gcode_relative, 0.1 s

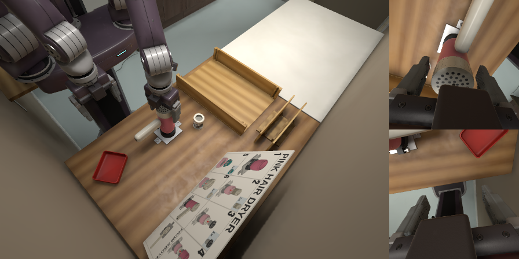R 315 -119 1052, -1 -1 -100, 0 -100 1, 94. L 434 24 996, 0 1 -100, -98 -19 0, 85. Base. Camera 752 -204 1551, -31 39 -87, 73 68 5

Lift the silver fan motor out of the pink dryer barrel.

T2 G91 G1 X-0.1 Y-0.2 Z-8.6
